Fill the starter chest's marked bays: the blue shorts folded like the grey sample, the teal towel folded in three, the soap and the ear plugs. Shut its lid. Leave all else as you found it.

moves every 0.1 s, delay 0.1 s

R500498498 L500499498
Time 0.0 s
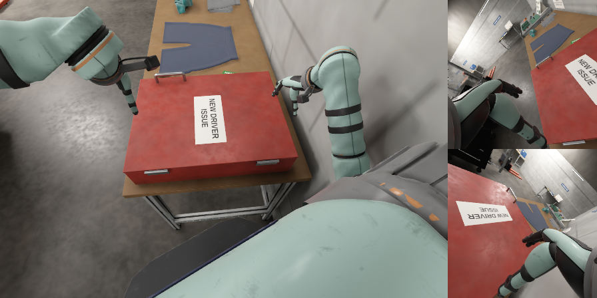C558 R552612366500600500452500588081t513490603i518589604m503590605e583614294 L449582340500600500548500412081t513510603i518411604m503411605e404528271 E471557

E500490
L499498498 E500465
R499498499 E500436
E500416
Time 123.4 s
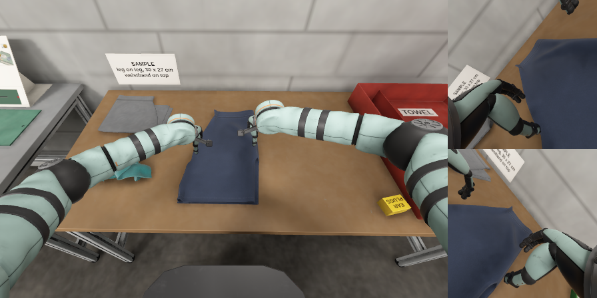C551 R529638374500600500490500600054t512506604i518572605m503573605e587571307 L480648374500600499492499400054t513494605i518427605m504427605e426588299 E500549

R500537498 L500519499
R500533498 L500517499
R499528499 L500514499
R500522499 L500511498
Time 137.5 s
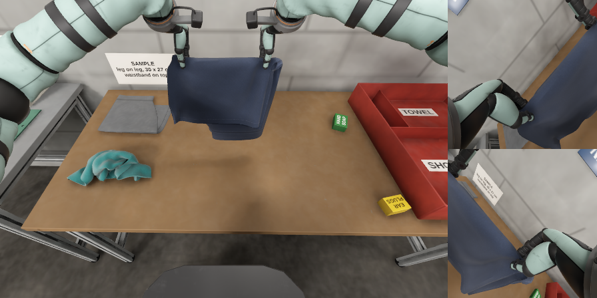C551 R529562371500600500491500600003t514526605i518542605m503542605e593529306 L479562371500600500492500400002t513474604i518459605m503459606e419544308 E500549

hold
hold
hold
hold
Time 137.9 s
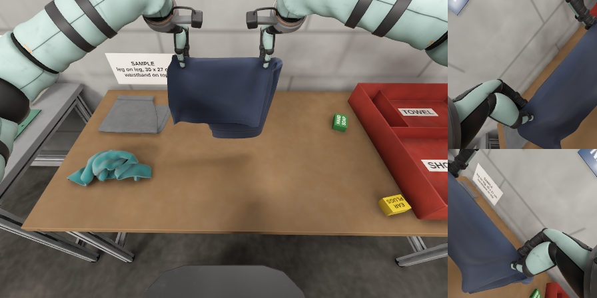C551 R529562371500600500491500600003t514526605i518542605m503542605e593529306 L479562371500600500492500400002t513474604i518459605m503459606e419544308 E500549

hold
hold
hold
hold
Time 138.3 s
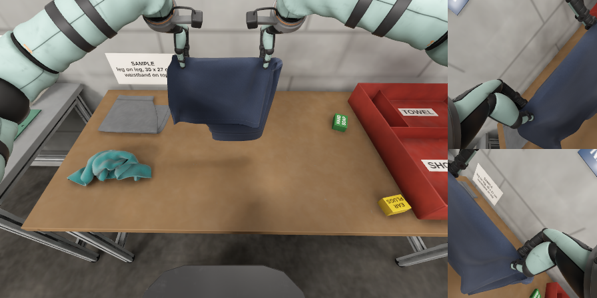C551 R529562371500600500491500600003t514526605i518542605m503542605e593529306 L479562371500600500492500400002t513474604i518459605m503459606e419544308 E500549

R501490499 L500490499
R501481499 L500481499
R500478498 L499479498
R500480498 L499480498
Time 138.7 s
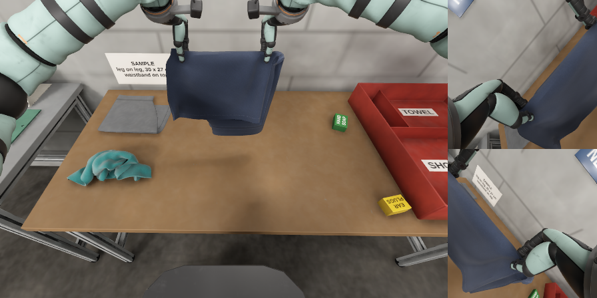C551 R529557371500600500491500600003t514526605i518542605m503542605e593527305 L480557371500600500492500400002t513474604i518459605m503459606e420541308 E500549

R500487498 L499487498
hold
R501498499
hold
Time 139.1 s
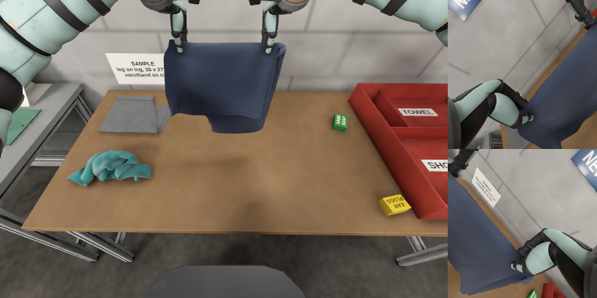C551 R529553371500600500491500600003t514526605i518542605m503542605e592525305 L479553371500600500492500400002t513474604i518459605m503459606e421538309 E500549

hold
B500499500
B500495500
B500490501
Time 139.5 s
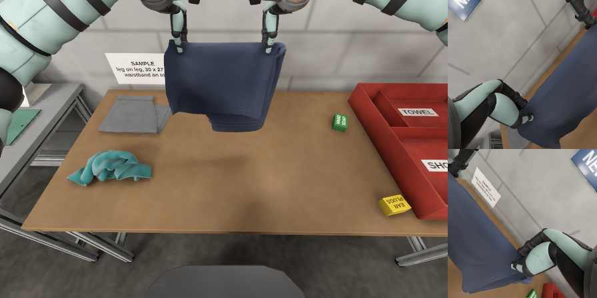C551 R530553371500600500491500600003t514526605i518542605m503542605e593524305 L480553371500600500492500400002t513474604i518459605m503459606e422538308 E500549

B500484501
L504498499 B500477500
L505498499 B500471500
B500466500
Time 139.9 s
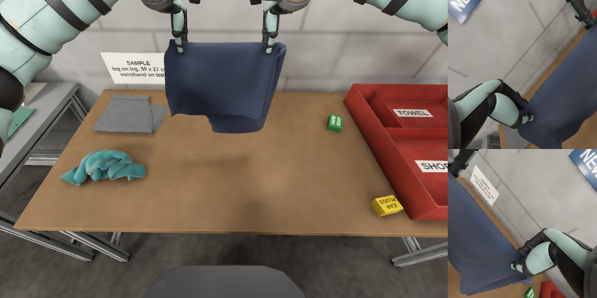C551 R530553371500600500491500600003t514526605i518542605m503542605e593524305 L480553371500600500492500400002t513474604i518459605m503459606e422538309 E500549

B499461500
B499456500
B500451500
B500447500
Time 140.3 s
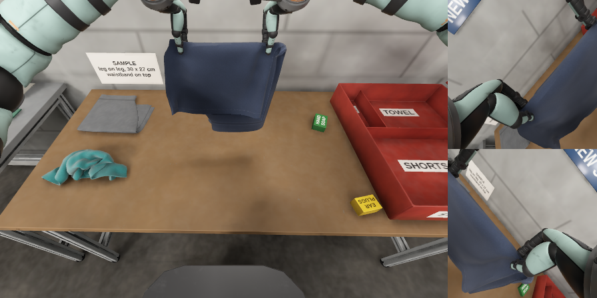C551 R530553371500600500491500600003t514526605i518542605m503542605e593524305 L480553371500600500492500400002t513474604i518459605m503459606e422538309 E500549

B499443500
B499439500
B500436500
B500434500
